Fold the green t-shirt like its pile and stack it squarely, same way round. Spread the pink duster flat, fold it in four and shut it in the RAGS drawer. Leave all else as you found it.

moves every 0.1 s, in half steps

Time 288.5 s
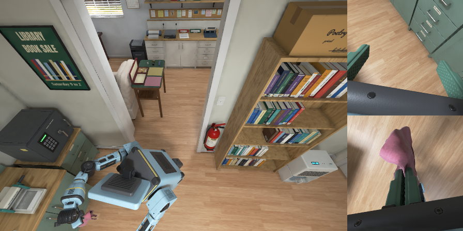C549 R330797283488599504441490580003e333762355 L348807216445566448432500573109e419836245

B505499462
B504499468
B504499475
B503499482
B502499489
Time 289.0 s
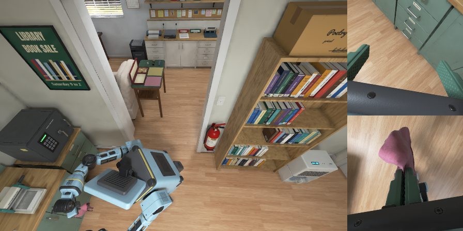C549 R320797296489599506450490586003e331762367 L330807227439566455441500580109e403836248

B501500495
hold
hold
hold
hold
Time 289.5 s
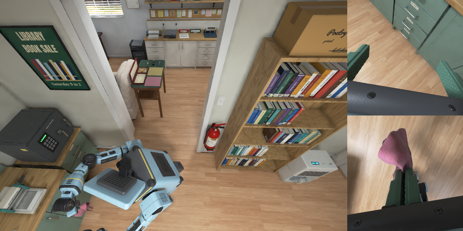C549 R319797297489599506451489587003e330762368 L328807228439566456441500581109e402836248

hold
hold
hold
hold
hold
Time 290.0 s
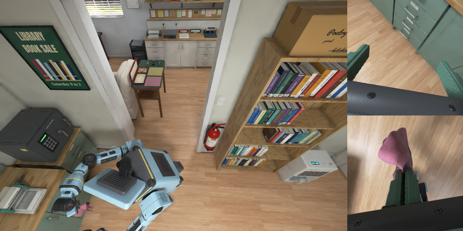C549 R319797297489599506451489587003e330762368 L328807228439566456441500581109e402836248

hold
hold
hold
hold
hold
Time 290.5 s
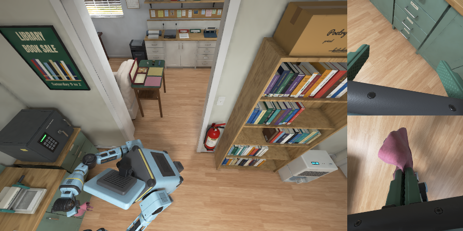C549 R319797297489599506451489587003e330762368 L328807228439566456441500581109e402836248

hold
hold
hold
hold
hold
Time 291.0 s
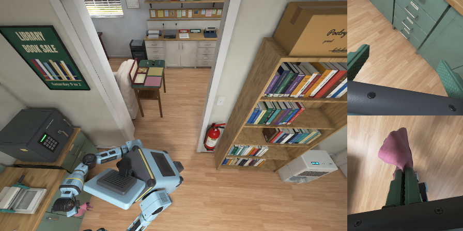C549 R319797297489599506451489587003e330762368 L328807228439565456441500581109e402836248

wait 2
B500500497
B500500491
B499501482
B499501474
B499501466
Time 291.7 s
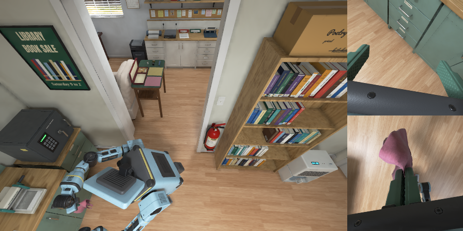C549 R317797303489599506456489589003e331762373 L322807234437565459445500584109e397836250

B499501459
B499501452
B499501446
B499501440
B498502435
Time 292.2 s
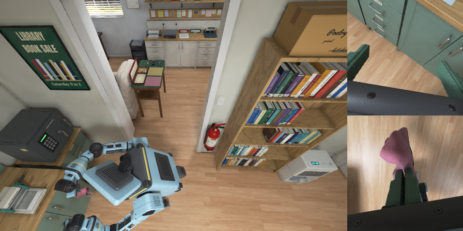C549 R308797328490599508473489596003e336762394 L301807259430566471462500593109e377836261

B498502430
B498502426
B499502423
B498502420
B498502419
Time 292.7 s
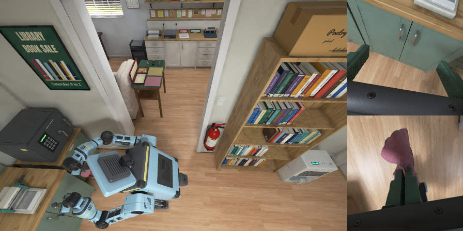C549 R305797368493599511501489599003e351762423 L278807304425566492490500600109e352836284

B498502419
B498502418
B498502419
B498502420
B499502423
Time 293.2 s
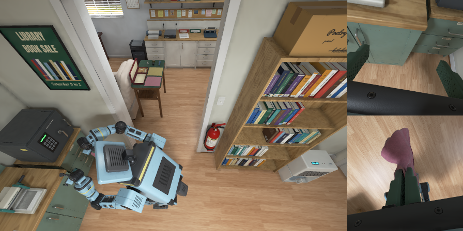C549 R315797410497599512532490594003e375762449 L270807357426566516521500598109e334836316

B499502426
B498501430
B498501435
B499501440
B499502446
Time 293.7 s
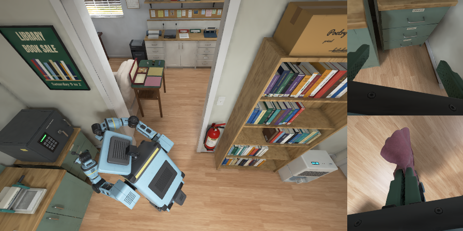C549 R333796442500599513555490583003e401762463 L276806402433566534546500589109e327836346

B499501452
B499501459
B499501466
B499501474
B499500482
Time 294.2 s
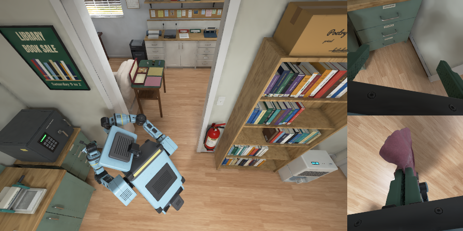C549 R347797457502599512567490574003e417762468 L284807427439566544558500581109e326836363

B500500489
B500500494
B501499492
B502498482
B502497470
